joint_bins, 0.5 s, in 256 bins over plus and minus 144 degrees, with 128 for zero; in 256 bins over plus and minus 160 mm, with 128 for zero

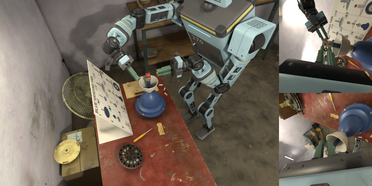R joints 126 10 -97 48 -33 74 35, 619 33 1040, -20 74 -64, -17 -67 -72, 13. L joints 31 -9 -26 139 -13 -55 90, 502 67 1036, 96 -27 1, 1 0 -100, 11. Torso joints 392. Camera 958 695 1733, -31 -60 -74, -83 54 -9

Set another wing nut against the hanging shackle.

129 129 126 131 129 126 128 0 128 128 128 128 128 128 128 1 129
